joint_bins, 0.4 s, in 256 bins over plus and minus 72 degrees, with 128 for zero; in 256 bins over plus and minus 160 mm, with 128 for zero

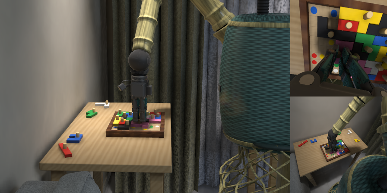R joints 143 3 33 129 -48 -29 79, 517 0 54, 0 0 -100, -16 -99 0, 13. Torso joints 497. Camera 407 1597 502, 5 -97 -22, -100 -5 0

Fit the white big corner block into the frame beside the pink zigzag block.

129 135 128 128 127 122 123 64 128
